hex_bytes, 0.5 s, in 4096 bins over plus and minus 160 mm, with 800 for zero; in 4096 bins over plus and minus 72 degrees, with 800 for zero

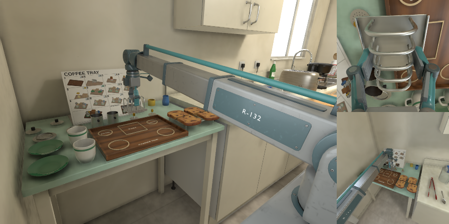R -176 273 945, 0 100 0, 52 0 -86, 60. Base. Camera 398, 0 33 95, 100 -1 0

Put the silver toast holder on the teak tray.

642AACA338058057AC800800804800
